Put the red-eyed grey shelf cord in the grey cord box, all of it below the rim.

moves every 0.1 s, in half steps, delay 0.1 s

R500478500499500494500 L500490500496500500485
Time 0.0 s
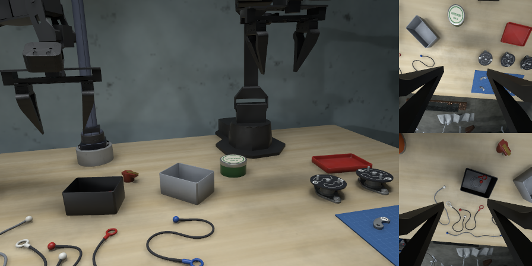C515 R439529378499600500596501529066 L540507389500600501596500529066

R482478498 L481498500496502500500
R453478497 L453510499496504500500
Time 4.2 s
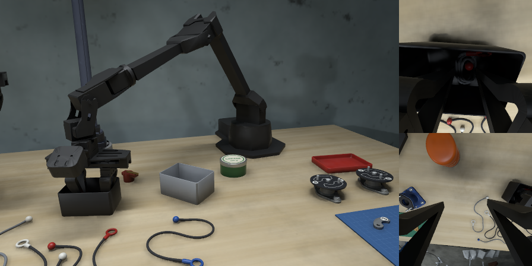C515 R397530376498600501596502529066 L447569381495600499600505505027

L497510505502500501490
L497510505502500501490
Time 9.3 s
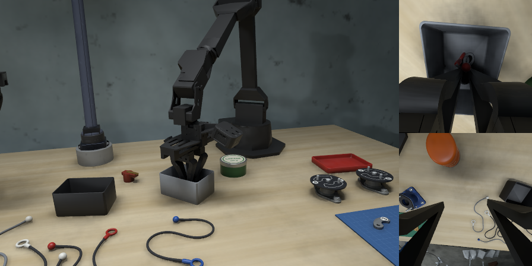C515 R397529376498600501596502529066 L495567395497600498549503587008

hold
L500500500
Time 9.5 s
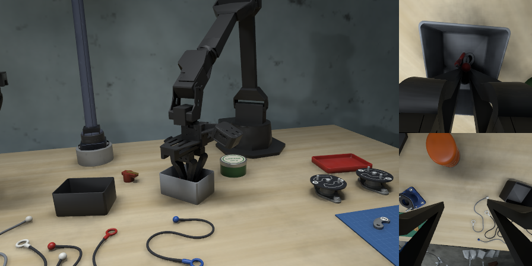C515 R397529376498600501596502529066 L495567395497600498549503587008

hold
L500498500
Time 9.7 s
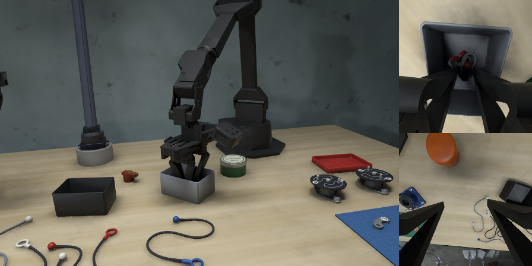C515 R397529376498600501596502529066 L495567395497600498549503587023

L500480500
L501456498499500502506
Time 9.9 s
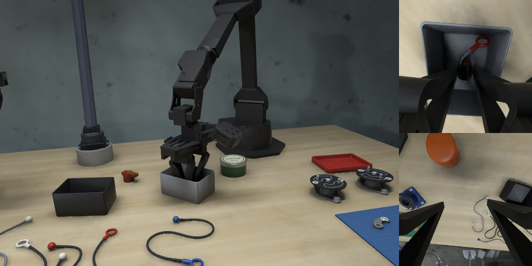C515 R397529376498600501596502529066 L495567395497600498549503587023

L501420498
L498384496495500504538
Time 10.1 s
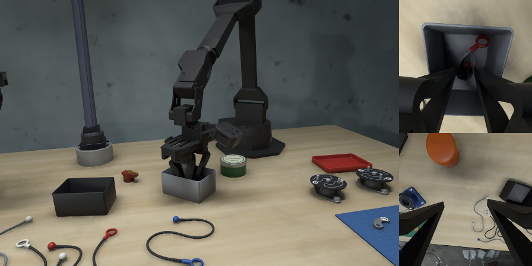C515 R397529376498600501596502529066 L496567396498600500549501587028

L501356503
L508346517490500505500
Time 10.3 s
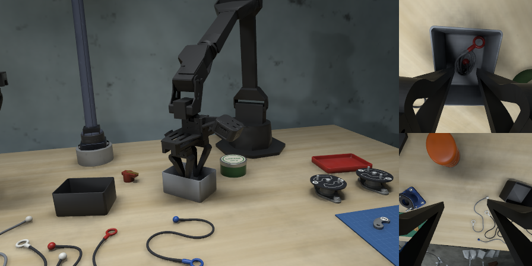C515 R397529376498600501596502529066 L496562396499600502549499587038

L517350529
L523362538489500507500
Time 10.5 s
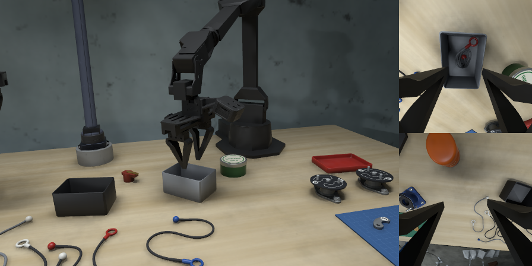C515 R397529376498600501596502529066 L496552397499600502549499587056

L522382537489500507500
L519402533
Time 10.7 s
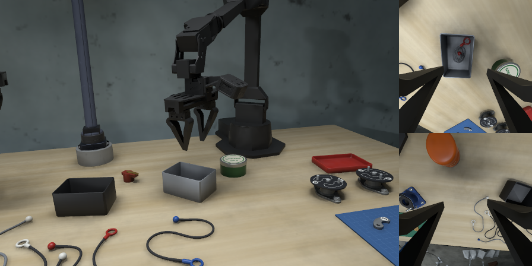C515 R397529376498600501596502529066 L499541401498600500549501587066

L512428522
L505450510
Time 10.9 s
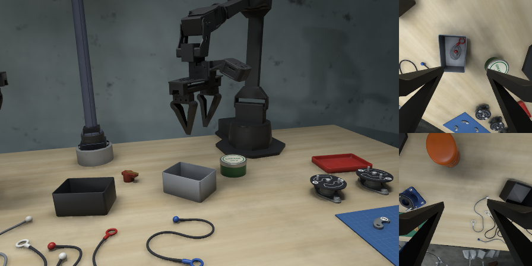C515 R397529376498600501596502529066 L500536404497600499549502587066

hold
hold
